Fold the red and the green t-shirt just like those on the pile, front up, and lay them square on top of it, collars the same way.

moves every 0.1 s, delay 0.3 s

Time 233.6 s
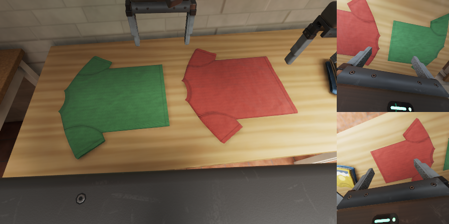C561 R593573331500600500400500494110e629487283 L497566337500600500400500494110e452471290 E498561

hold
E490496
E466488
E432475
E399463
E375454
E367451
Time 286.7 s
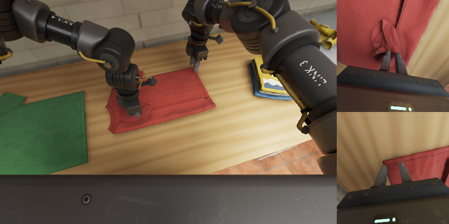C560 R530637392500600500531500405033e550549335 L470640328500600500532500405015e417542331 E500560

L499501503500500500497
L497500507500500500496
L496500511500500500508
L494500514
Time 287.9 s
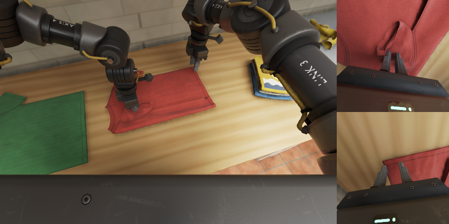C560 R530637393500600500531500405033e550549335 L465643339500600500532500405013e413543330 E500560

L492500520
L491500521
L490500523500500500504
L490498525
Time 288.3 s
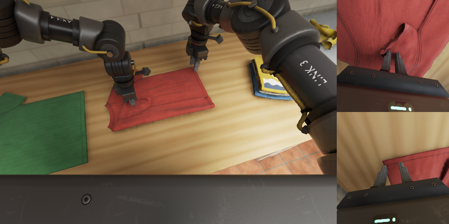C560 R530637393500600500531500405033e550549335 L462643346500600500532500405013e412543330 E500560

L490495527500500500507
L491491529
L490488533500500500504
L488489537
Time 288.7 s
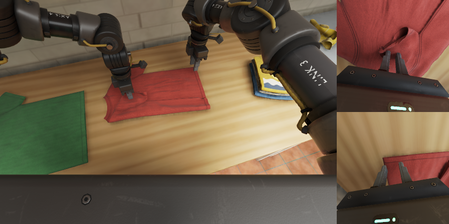C560 R530637393500600500531500405033e550549335 L458643356500600500531500405021e412542330 E500560

L487492540501500500503
L488495540
L489497537
L492498528
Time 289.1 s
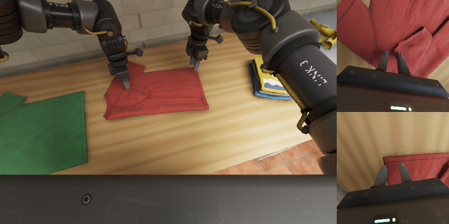C560 R530637393500600500531500405033e550549335 L453639369500600499531499405028e415541331 E500560

L495499519
L497500509
hold
hold
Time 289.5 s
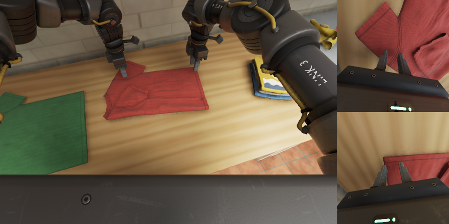C560 R530638392500600500531500405033e550549334 L449637383501600500532500405028e423543332 E500560

hold
hold
R499500498 L501499497
R498500495 L501499493500501500500
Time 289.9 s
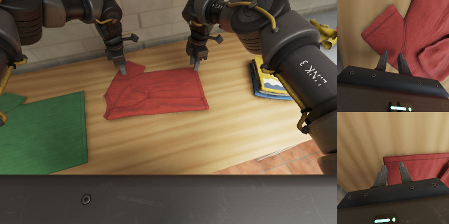C560 R530637393500600500531500405033e550549335 L448638384500600500531500405028e423543333 E500560

R497500489500501500500 L501499487500502500500
R496500484500502500500 L502500481500502500500
R494499480500503500500 L504500474500503500500e484492496
R492499477500503500500 L504500470500503500500
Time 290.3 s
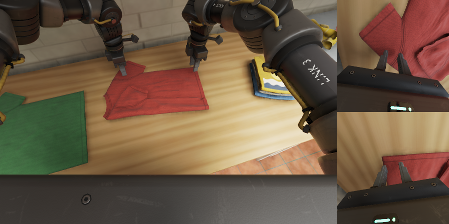C560 R530638390500600500531500405033e553548335 L449638381500600500530500405028e421542332 E500560

R492499475500503500500 L504499469500503500500
R492499475500504500497 L503499470500503500500
R493500475500504500497 L503500471499504500500
R494500477500503500500 L504500472499504500500
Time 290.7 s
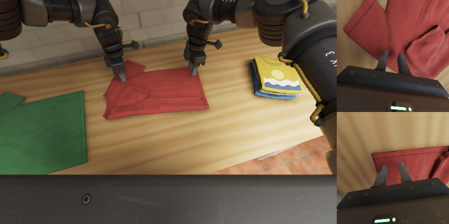C560 R527637382500600500527500404033e562543336 L450637371500600501526501404028e413538330 E500560

R495500478499503500500 L504500474500504500500
R495500478499503500500 L503500474500504500500
R496500478500504500500 L502500477500503500500
R497500479500503500500 L503500478499503500500
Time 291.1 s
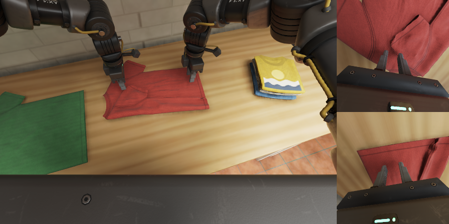C560 R525636372500600500522500402030e567542336 L452637359500600501521501402028e408537328 E500560

R498500480500503500500 L504502479
R498501481 L504504481
R499501481 L503506482
R499501481 L502508482
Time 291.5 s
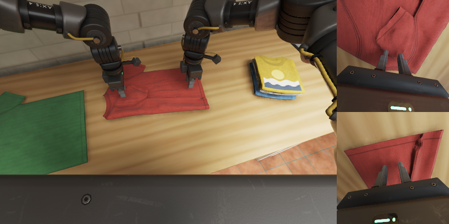C560 R523636364500600501517501402030e572543336 L453637350500600500517500401028e406537328 E500560

R499501482 L502508484
R500501482 L503507486
R500501483 L502506488
R500502485e505498500 L502505490
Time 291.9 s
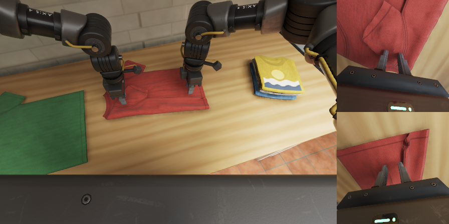C560 R523637357500600501517501401030e574543336 L454640343500600500517500402028e405539328 E500560

R500502486 L501503491
R501502488 L502501491
R501503490 L501500490
R501503492 L502500491
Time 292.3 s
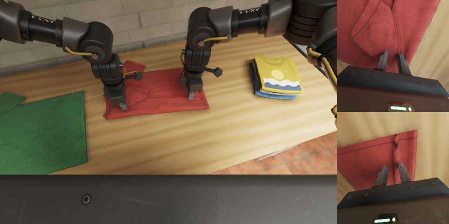C560 R523638350500600501517501401030e576543336 L455642339500600500517500402028e405541328 E500560

R501503494 L501500492e501497500
R501504494 L501500492
R501504496 L501500493
R500503497 L501500493
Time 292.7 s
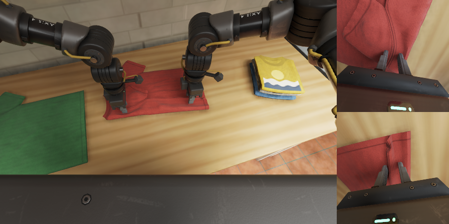C560 R523639347500600500517500401030e577544336 L456642336500600500517500402028e405541328 E500560

R500502498
L500500497
R500501499500500500497
R500501500500500500508
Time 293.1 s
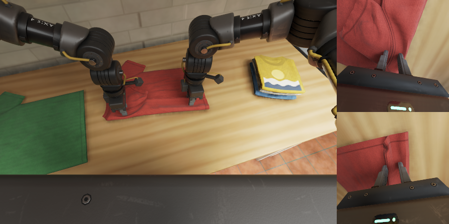C560 R524640346500600500517500401030e577545336 L456642333500600500517500402028e405540328 E500560

hold
hold
hold
hold
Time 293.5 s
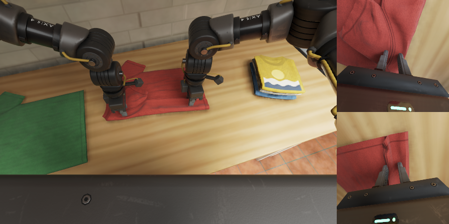C560 R524640346500600500517500401028e577545336 L456642333500600500517500402028e405540328 E500560

hold
L501500499
R500501499 L501500498
R500502499 L501500496
R501503499 L501500495
R501503500 L501500495
R500503499 L500500496
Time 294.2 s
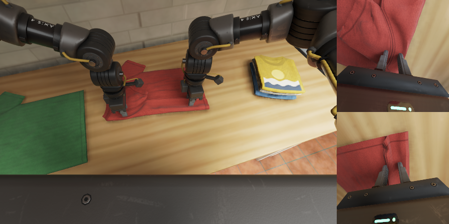C560 R524641345500600500517500401028e577545336 L456642332500600500517500401028e405540328 E500560

R500503498 L500501497
R500503498 L500502498
hold
R500501499 L500501500
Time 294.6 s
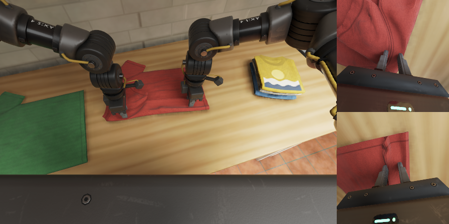C560 R524642345500600500517500401028e577546336 L457642331500600500517500402028e405540328 E500560

L500501500
hold
hold
hold
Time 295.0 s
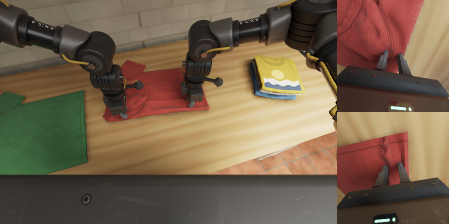C560 R524642345500600500517500401028e577547336 L457643330500600500517500402028e405541328 E500560

hold
R501500499 L501500499
L501500498
R501500498500499500500 L502500497
R502500498 L502500496500499500500
R503500497500499500500 L503500494500498500500
R504500497500498500500 L504500492500498500500
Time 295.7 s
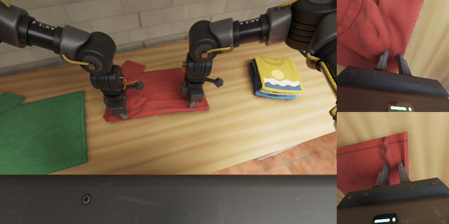C560 R524642344500600500517500401028e578547336 L457643330500600500517500401028e406541328 E500560

R504500496 L506500490500498500500
R504501495500498500500 L506500490500498500500
R504501495499498500500 L506500490500498500500
R504500495499497500500 L505500490500498500500
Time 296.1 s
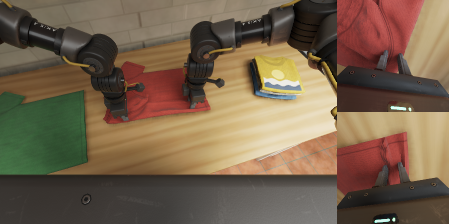C560 R525642343500600500519500402028e579547336 L459643327500600500520500402028e407541328 E500560

R504500495500497500500 L505501490500497500500
R504500494500497500500 L505501490
R504500495500498500500 L506500489500498500500
R504500495500498500500 L506500489500498500500
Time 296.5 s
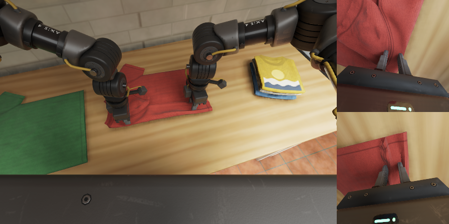C560 R527643341500600500523500403028e581547335 L461643323500600500523500403028e409542329 E500560

R504500495500498500500 L506500489500497500500
R504500495500498500500 L506500490
R504500495500498500500 L506500490500498500500
R504500495500497500500 L505501489500498500500
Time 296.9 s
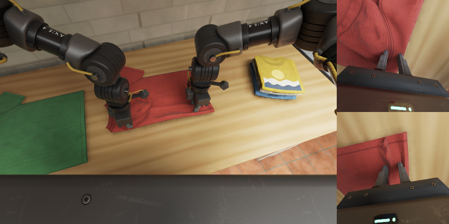C560 R529643339500600500526500403028e583547335 L463643319500600500526500404028e412542330 E500560

R504500496 L505501490500497500500
R504500496500498500500 L505500491
R503500496 L504500493500498500500
R502500497500498500500 L503500494
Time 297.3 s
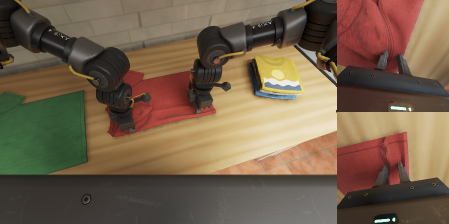C560 R530642337500600500529500404028e584546335 L465643315500600500529500404028e415543331 E500560

R502500498 L502500496
hold
R500499500 L501499499
R500496500 L501496500
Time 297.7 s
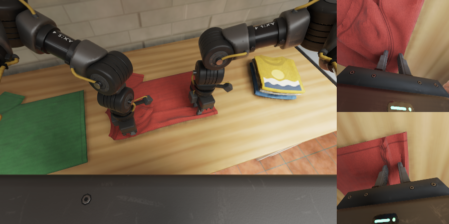C560 R531642336500600500531500405028e585546335 L467643313500600501531501405028e418544332 E500560

R500492500e501491500 L501493500
R501489501e499489499 L500490501
R501489502e501489499 L500488502e499486499
R501489504 L500487506
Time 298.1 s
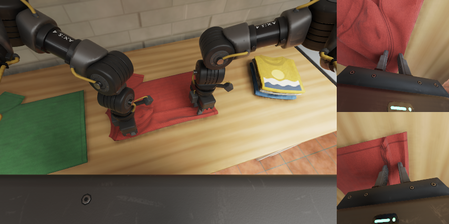C560 R531641336500600500531500405028e586545334 L467641312500600501531500405028e418542332 E500560

R501489510 L499487514
R502492515 L497489523
R502492521 L495491531
R502494524 L494494534
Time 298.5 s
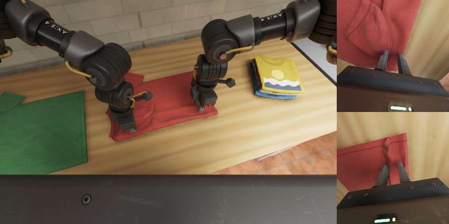C560 R532637338500600500531500405028e586541334 L467636315500600501531501405028e417537331 E500560

R502496526 L493497535
R502498525 L492498534
R502500525 L492500534e493497498
R501500524 L492500533e497498499
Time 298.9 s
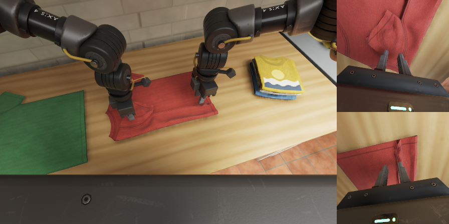C560 R532634347500600500531500405028e586539334 L465634328500600500531500405028e412535329 E500560

R501500525 L491500534500500500500e498498499
R501500526 L491501535
R501501528 L491500537
R501501528 L490500538
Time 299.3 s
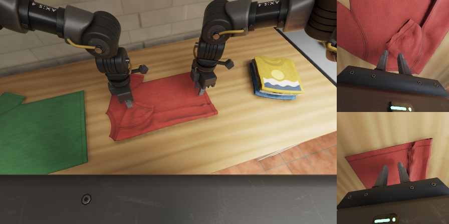C560 R533634357500600500531500405028e583540335 L461634341500600500531500405028e410534329 E500560

R501501529 L489501538
R501501529 L489502539
R500501529 L490501538
R500502526 L490501535
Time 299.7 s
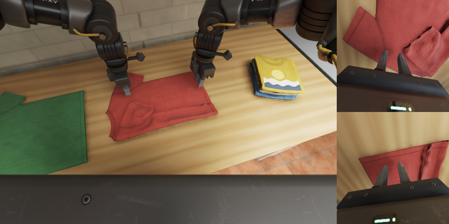C560 R533635368500600500531500405028e578541335 L457634356500600500531500405028e411535329 E500560

R500502520 L493501526
R501501512 L495501516
R501500505 L498500507
hold
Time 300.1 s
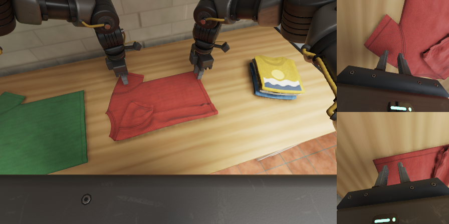C560 R533635379500600500531500405028e571542336 L453635370500600500531500405028e415537330 E500560

R500500500
L500500500
hold
L500500501
